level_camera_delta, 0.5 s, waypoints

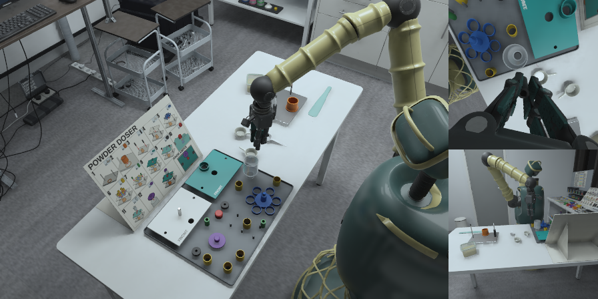R 117 1015 957, -1 100 -1, -39 1 92, 13. Base. Camera 1185, -1 75 67, 100 1 0

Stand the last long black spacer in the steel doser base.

R571489681501500500496 B500500500
